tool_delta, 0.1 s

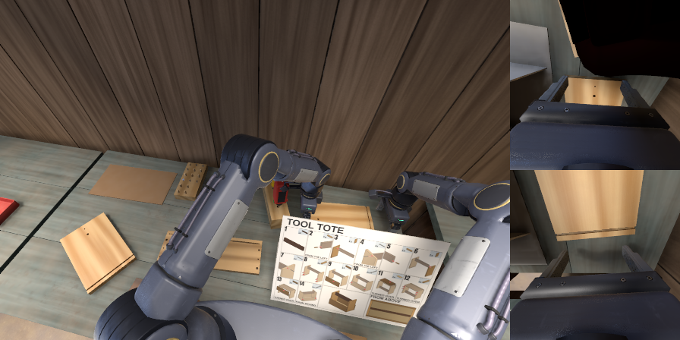R 466 786 430, 0 100 0, 12 0 99, 102. L 178 770 463, 0 100 0, 12 0 99, 100. Base. Head 12 49. Camera 839, 0 76 65, 100 0 0

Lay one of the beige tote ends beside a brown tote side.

R500500500500500500500 L503501515500500499500 B500500500
